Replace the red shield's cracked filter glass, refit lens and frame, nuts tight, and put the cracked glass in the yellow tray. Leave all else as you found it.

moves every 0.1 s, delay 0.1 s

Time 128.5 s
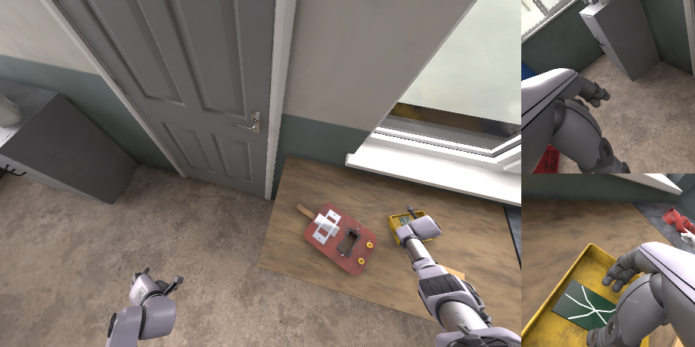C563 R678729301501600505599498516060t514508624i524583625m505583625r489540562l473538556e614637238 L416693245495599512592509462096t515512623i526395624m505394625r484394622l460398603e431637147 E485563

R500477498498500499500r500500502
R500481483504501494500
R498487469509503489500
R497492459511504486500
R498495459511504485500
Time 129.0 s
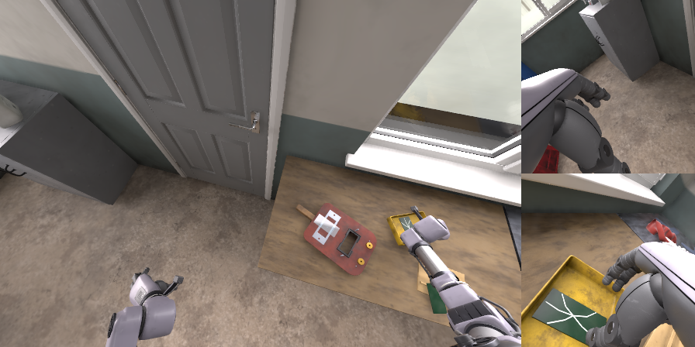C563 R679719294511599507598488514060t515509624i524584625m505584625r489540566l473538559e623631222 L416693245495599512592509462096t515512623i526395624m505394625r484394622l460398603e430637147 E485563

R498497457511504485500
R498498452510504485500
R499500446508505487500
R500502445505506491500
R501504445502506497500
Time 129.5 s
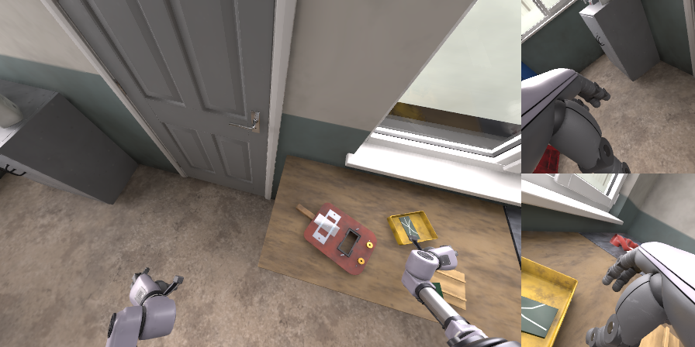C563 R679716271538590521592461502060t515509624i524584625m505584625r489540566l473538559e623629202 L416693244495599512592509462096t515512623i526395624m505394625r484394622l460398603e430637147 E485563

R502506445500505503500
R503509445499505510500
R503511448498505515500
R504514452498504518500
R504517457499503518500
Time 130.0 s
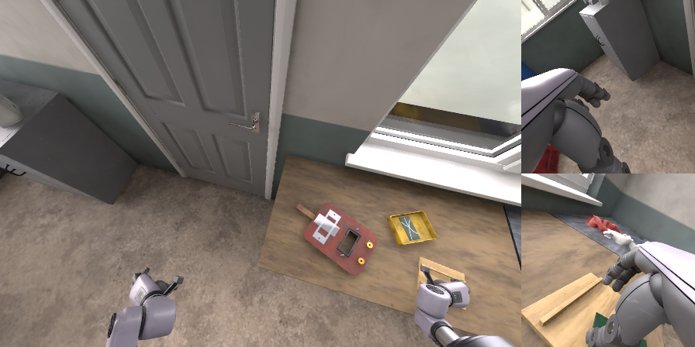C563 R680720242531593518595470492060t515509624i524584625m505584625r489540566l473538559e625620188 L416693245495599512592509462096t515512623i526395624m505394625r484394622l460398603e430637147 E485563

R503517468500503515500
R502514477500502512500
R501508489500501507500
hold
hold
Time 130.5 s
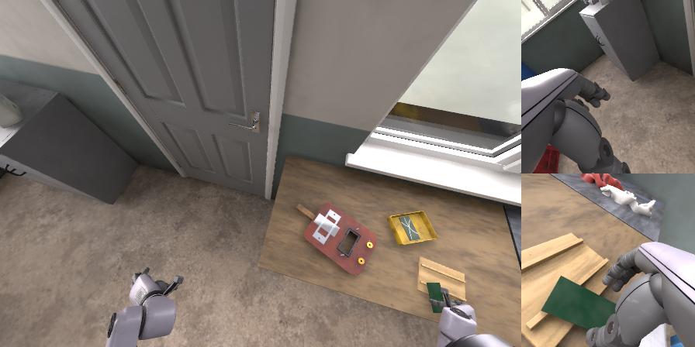C563 R681727227509598517599493488060t515509624i524584625m505584625r489540566l473538559e627615184 L416693245495599512592509462096t515512623i526395624m505394625r484394622l460398603e431637147 E485563

hold
hold
Rt500498501i500504501m500495499
Rt500492501i501510501m500479490
Rt500484500i501516500m500466472
Rt500482498i501516498m500467457
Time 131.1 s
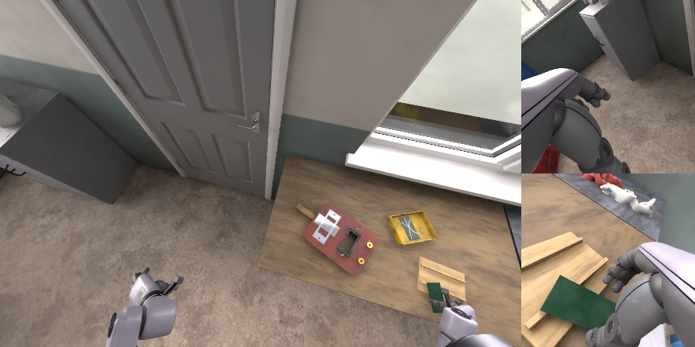C563 R681728227509598517599493488062t515506625i524588626m505577623r489540566l473538559e627615184 L416693245495599512592509462096t515512623i526395624m505394625r484394622l460398603e431637147 E485563

Ri501511498m500480465
hold
Rm500498493
Rm500500494
Rt500501500i499494501
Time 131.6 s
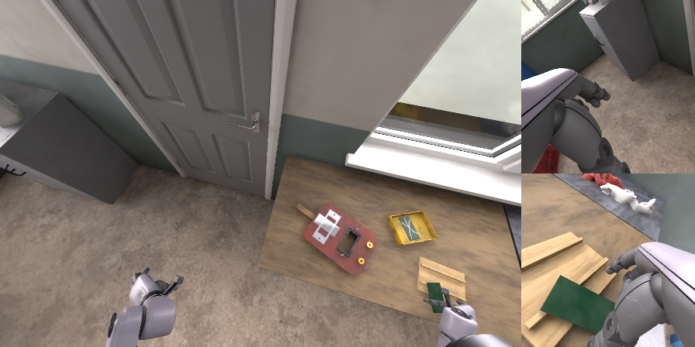C563 R681728227509598517599493488070t515489623i526605624m505543579r489540566l473538559e627615184 L416693245495599512592509462096t515512623i526395624m505394625r484394622l460398603e431637147 E485563

R501500503501499501500t500504501i499491501
R501499506501499502500t500507501i499489501
Rt500510501i499489499
R500500502500499501500t500511500i499489494
Rt500511496i499489490
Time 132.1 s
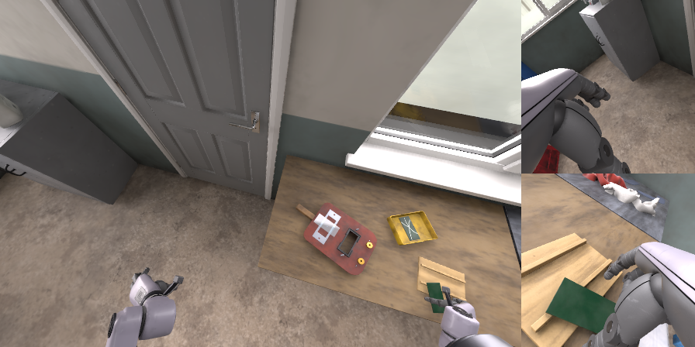C563 R681727228507598518599495489058t515496624i525592626m505544574r489540566l473538559e628615185 L416693245495599512592509462096t515512623i526395624m505394625r484394622l460398603e431637147 E485563

R500500500500500500500t501511490i500495493
Rt500507492i500497494
Rt500504493
Rt500501501i500497499
Rt500501498i500500499
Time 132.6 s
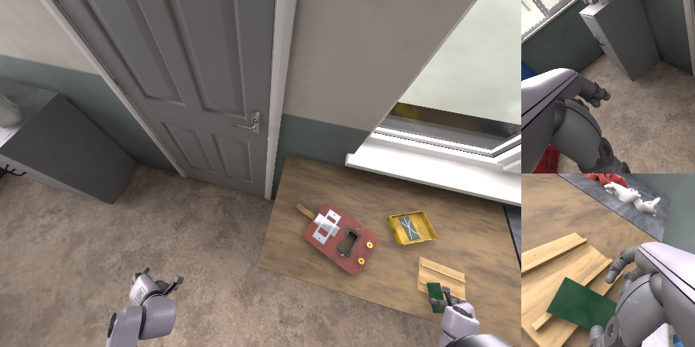C563 R681727228506598518599496489036t515511616i524580615m505544574r489540566l473538559e628615185 L416693245495599512592509462096t515512623i526395624m505394625r484394622l460398603e431637147 E485563

Rt500501498
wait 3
R500508501500500499500
R501515503500501498500
R499518504
R500514503
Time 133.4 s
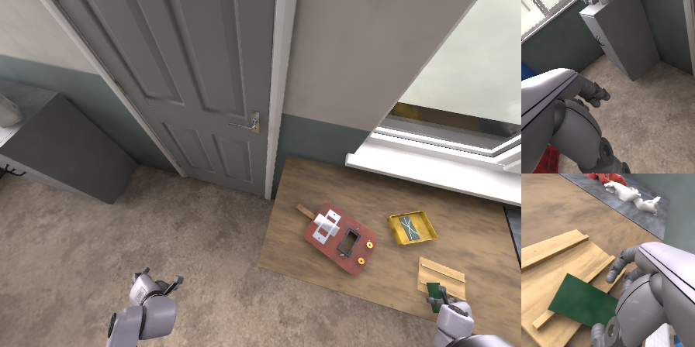C563 R681732229508598518599494489036t515512613i524581614m505544574r489540566l473538559e626619186 L416693245495599512592509462096t515512623i526395624m505394625r484394622l460398603e431637147 E485563

R501510501
R501506501
R500503501
hold
hold
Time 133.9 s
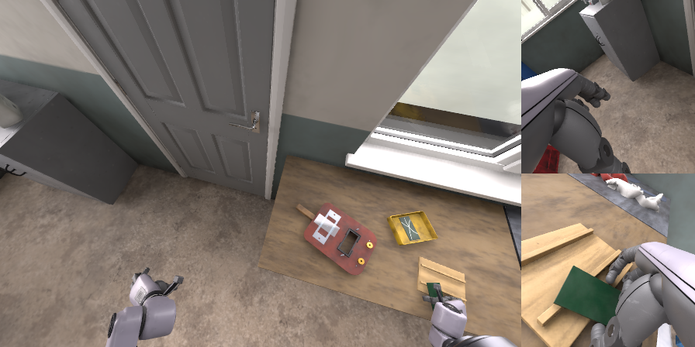C563 R681736230508598518599494488036t515512613i524581614m505544574r489540566l473538559e622624189 L416693245495599512592509462096t515512623i526395624m505394625r484394622l460398603e431637147 E485563

R500501500t500502498i500498498
Rt500505495i500495496
R500501500i500495496
R500501500t500504497i500496498
Rt500500501i500499500
Rt500502502i500497501m500500497r500501498l500500498
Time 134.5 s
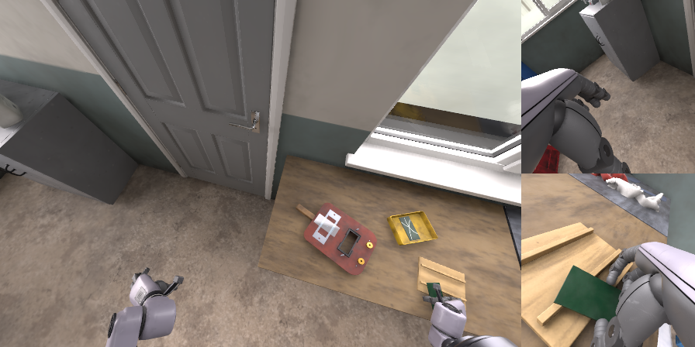C563 R681736230508598518599494488029t515516609i524576610m505544574r489540566l473538559e622625189 L416693245495599512592509462096t515512623i526395624m505394625r484394622l460398603e431637147 E485563

R500501500r500500497
Rt501505498i500496498m500500497l500500497
Rm500500497r500500497
Rm500500497r500500497l500500498
Rt500504499m500500497l500500498
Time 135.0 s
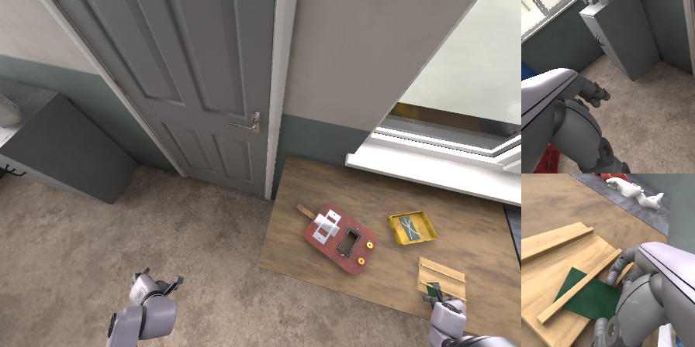C563 R681736230508598518599494488028t516517609i524576610m505544570r489540562l473538556e622625189 L416693245495599512592509462096t515512623i526395624m505394625r484394622l460398603e431637147 E485563

Rm500500497r500500497l500500498
Rm500500497l500501498
R500499500499500500500
R500498500498500501500m500501498r500501499l500501498
R501497501497500501500
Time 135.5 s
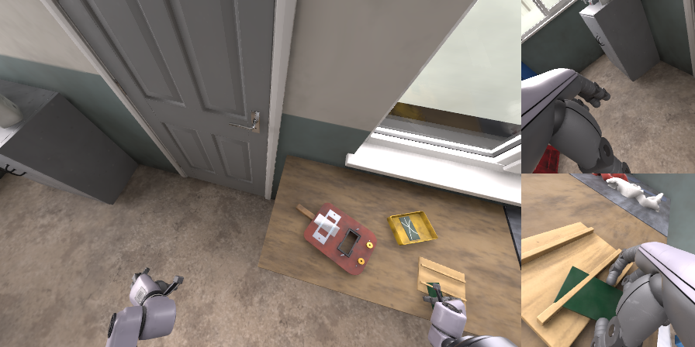C563 R681736230508598517599494488028t515517609i524576610m505544566r489540559l473539553e622625189 L416693245495599512592509462096t515512623i526395624m505394625r484394622l460398603e431637147 E485563

R501496501495500501500
R501495501494500502500r500501499l500501500
R500495501494500502500
R500495501494500502500t501505499i500494499
R500495501494500503500
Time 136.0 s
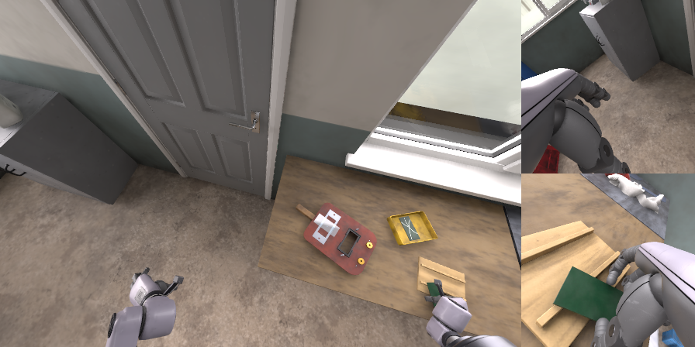C563 R681734230505600508599496489028t515517609i524576609m505545565r488542557l472540552e624622189 L416693245495599512592509462096t515512623i526395624m505394625r484394622l460398603e430637147 E485563

R501495501494500502500
R500495500495500502500
hold
hold
R500500501
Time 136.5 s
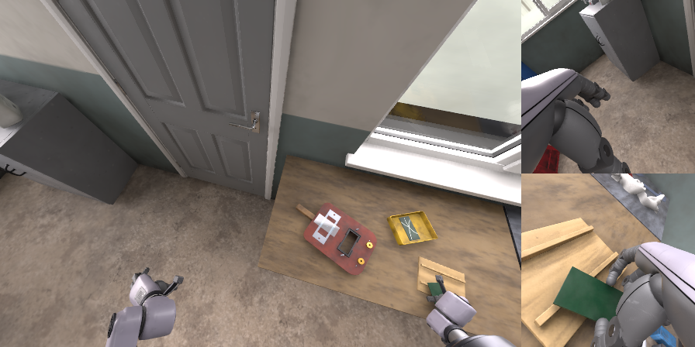C563 R681732229501600500599499489028t515517609i524576610m505545565r488542557l472540552e627619190 L416693245495599512592509462096t515512623i526395624m505394625r484394622l460398603e431637147 E485563

hold
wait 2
R503497506500505500500
R506495512500510499500
R508495520500514499500
R510497522500517499500
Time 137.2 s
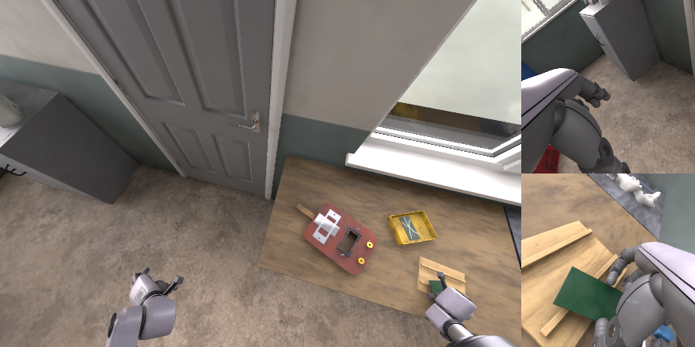C563 R682731232502600500598498482028t515517609i524576610m505545565r488542557l472540552e628620193 L416693245495599512592509462096t515512623i526395624m505394625r484394622l460398603e431637147 E485563

R510500524501517499500
R510502523501517498500
R508504519500515499500
R505504514500511499500
R503503507500506499500
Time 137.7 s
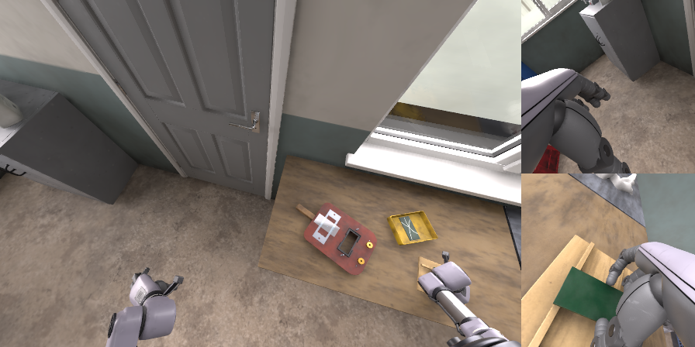C563 R687731244504600501589497454028t515517609i524576610m505545565r488542557l472540552e627627207 L416693245495599512592509462096t515512623i526395624m505394625r484394622l460398603e431637147 E485563

hold
hold
hold
R500502500
R500504499500499499500
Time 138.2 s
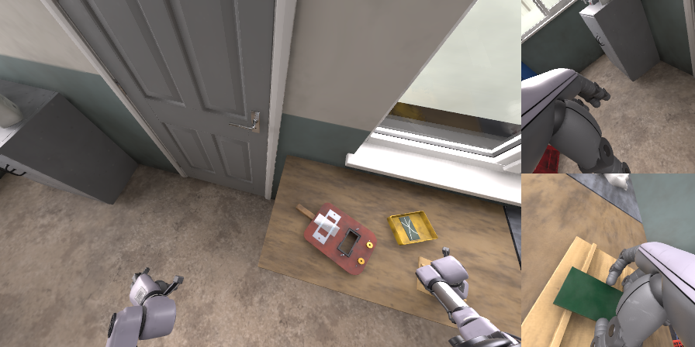C563 R688732245505600501586496449028t515517609i524576610m505545565r488542557l472540552e625629211 L416693245495599512592509462096t515512623i526395624m505394625r484394622l460398603e431637147 E485563

R500504499
R500503499
R501502501501500500500
hold
R500500500
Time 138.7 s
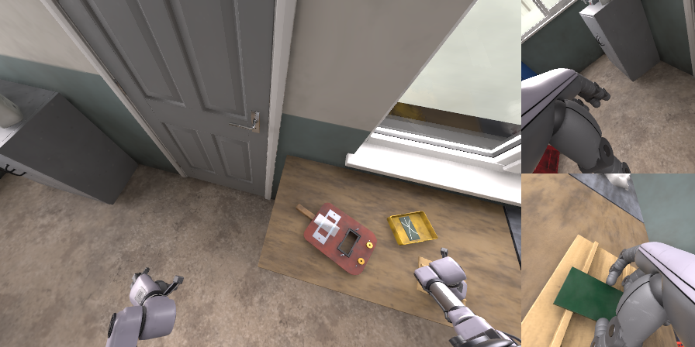C563 R688733245505600501587496450028t515517609i524576610m505545565r488542557l472540552e623631212 L416693245495599512592509462096t515512623i526395624m505394625r484394622l460398603e431637147 E485563

hold
Rt501504500i500496499
Rt500501500i500499500
R500500500500501500500t500499500i500501500
hold
R500499500500500500500t500498500i500502500
Rt500496502i500503503m500499503r500499503l500499502
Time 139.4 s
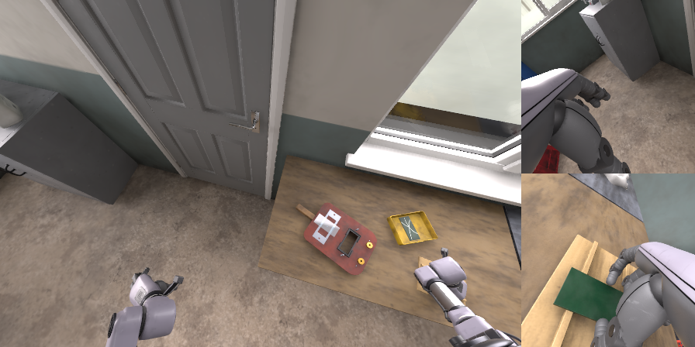C563 R688733245505600501586496449029t515516609i524576610m505545565r488542557l472540552e624631212 L416693245495599512592509462096t515512623i526395624m505394625r484394622l460398603e431637147 E485563

R500499500t500495504i500504504m500499505r500499505l500499504
R500497500m500500506r500499505l500499504
R500492500m500500506r500499505l500499504
R500485500t500500501r500499504l500499503
R499480500m500499503
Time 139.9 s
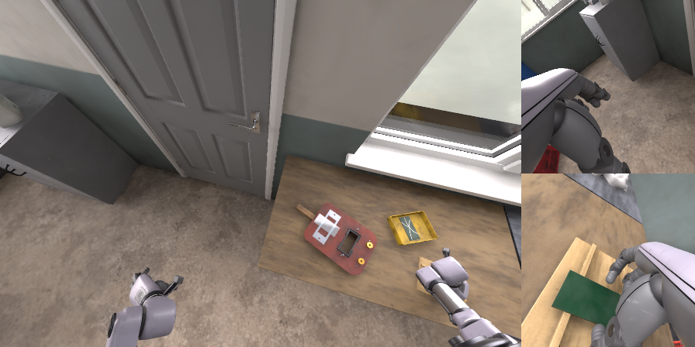C563 R688731245505600502586496450036t515511613i524581614m505544572r489540564l473538557e625629210 L416693245495599512592509462096t515512623i526395624m505394625r484394622l460398603e431637147 E485563

R499486500
Rr500500501l500500501
hold
hold
hold
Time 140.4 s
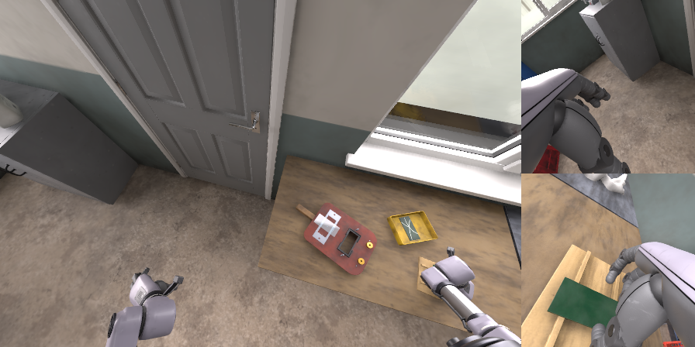C563 R688726245505600501586496450035t515512613i524581614m505543574r489540566l473538559e630623207 L416693245495599512592509462096t515512623i526395624m505394625r484394622l460398603e431637147 E485563

Rt500498502i500503504m500500504
Rt500492509i501511510m500505523
Rt500483510i502520510m500524542
Rt500480508i502519506m500555545
Ri501510501m500556528
Ri500505499m500538508
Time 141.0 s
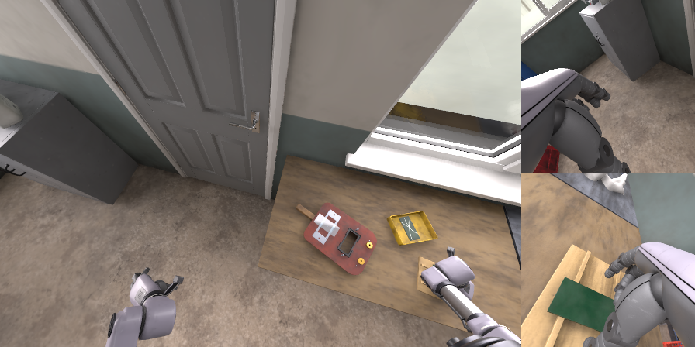C563 R688726245505600501586496450072t515496623i525601625m505565616r489540566l473538559e630623207 L416693245495599512592509462096t515512623i526395624m505394625r484394622l460398603e431637147 E485563

Rt500497499m500517500
hold
Ri500501500
Rt500507501i499492501m500494500
R500499500t500511502i499488502m500490500
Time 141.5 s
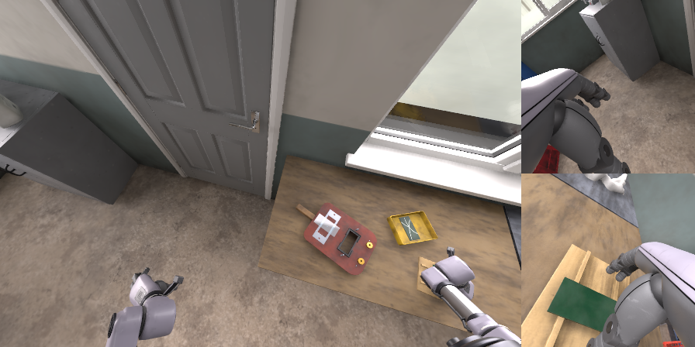C563 R688726245505600501586496450096t515488623i526606624m505606625r489540566l473538559e630623207 L416693245495599512592509462096t515512623i526395624m505394625r484394622l460398603e431637147 E485563

Rt500513501i499486501m500488500
Rt500512500i499489500m500489500
Rt500510500i499491500m500490500
Rt500504500i500496500m500495500
Rt500503500i500497500m500495500
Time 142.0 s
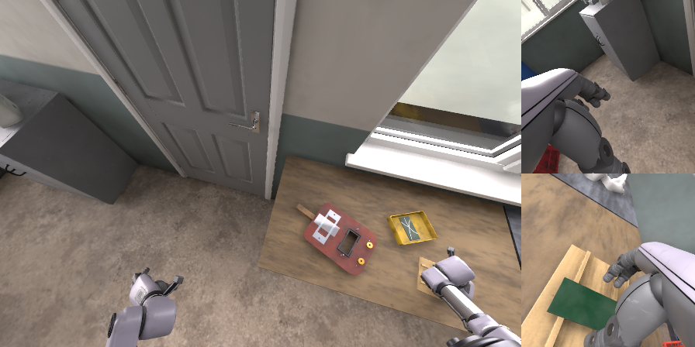C563 R687726245505600501586496450069t515505624i524588625m505590625r489540566l473538559e630623207 L416693245495599512592509462096t515512623i526395624m505394625r484394622l460398603e431637147 E485563

Rt500508500i500498500m500498500r500500499
R501499501499496501500t500501500i500499500m500499500r500501500
R503496504498489503500t501500500m500499500r500500501
R504495505498487503500t500497500r500500501
R503497503t500499500
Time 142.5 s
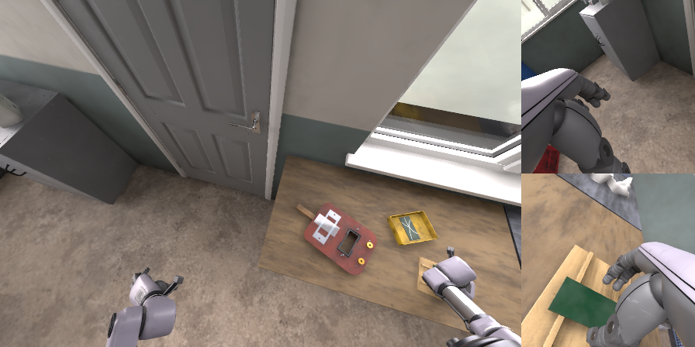C563 R688725246503600500590497456061t515509624i524585626m505586625r489540566l473538559e631621206 L416693245495599512592509462096t515512623i526395624m505394625r484394622l460398603e431637147 E485563

hold
hold
hold
R501507499499500501500
R501513499
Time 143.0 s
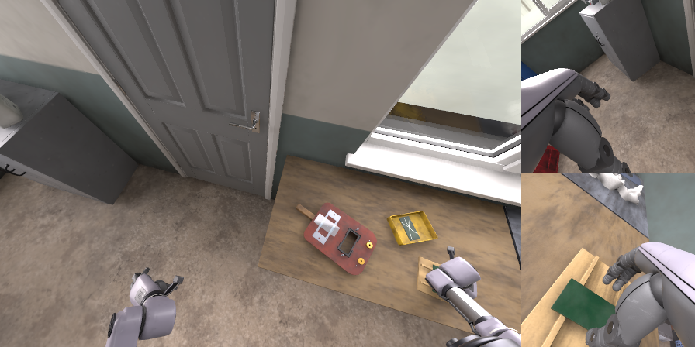C563 R689725247502600500592498462062t515508624i524585626m505585625r489540567l473538559e632620206 L416693245495599512592509462096t515512623i526395624m505394625r484394622l460398603e431637147 E485563

R500515500
R500512500
R500508500
R500505500
R500503500
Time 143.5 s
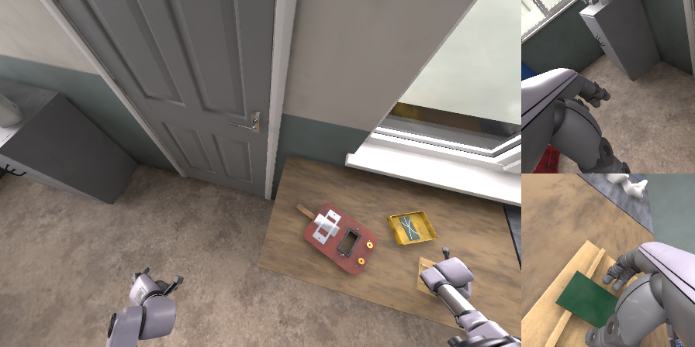C563 R689731246501600499592499462062t515508624i524585626m505585625r489540567l473538559e627627209 L416693245495599512592509462096t515512623i526395624m505394625r484394622l460398603e431637147 E485563

hold
hold
hold
Rt500503500i500497500m500496500
Rt500507500i499493500m500493500
Rt500510500i499490500m500490500
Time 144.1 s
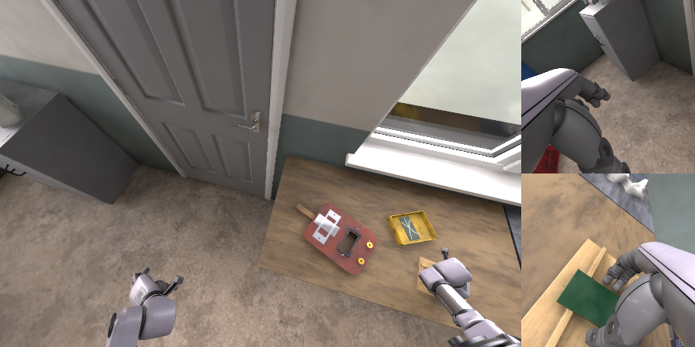C563 R689731246501600499592499462059t515509624i524584626m505583625r489540567l473538559e626628210 L416693245495599512592509462096t515512623i526395624m505394625r484394622l460398603e431637147 E485563

Rt500504500i500495500m500495500
Rt500499500i500495500m500495500
Rt500503499i500499499m500499499r500500499l500500499
Rt500506499m500499499r500500497l500500497
Rt501509499i500499499m500498499
